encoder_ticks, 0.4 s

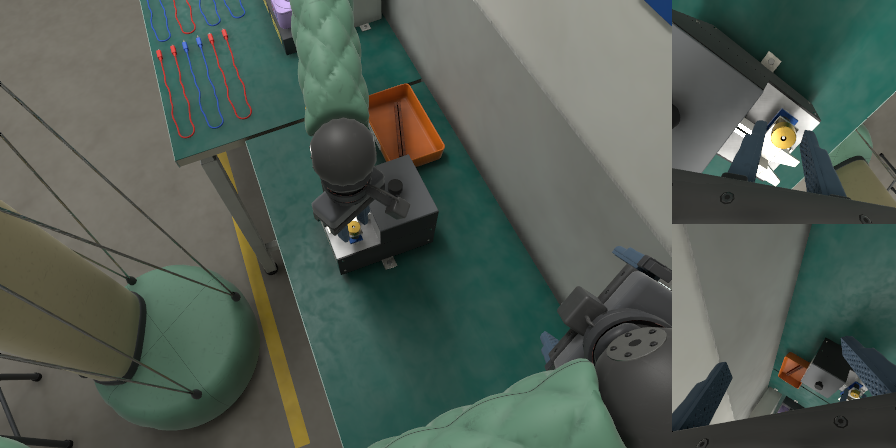R joints 38 29 -18 88 66 -91 66, 898 -269 329, 22 56 -80, -61 -56 -56, 110. L joints 78 22 -111 102 -108 68 -142, 648 -49 131, 0 0 -100, -75 -66 0, 35. Torso joints 916. Base. Camera 666 -416 836, -6 47 -88, 99 -6 -10
2478,2373,1846,3054,2796,1007,2801,110,2932,2295,786,3211,816,2820,428,35,916,0,0,2048

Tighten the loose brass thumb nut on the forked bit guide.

2479,2373,1846,3052,2796,1007,2800,110,2922,2298,796,3209,811,2828,520,35,916,0,0,2048
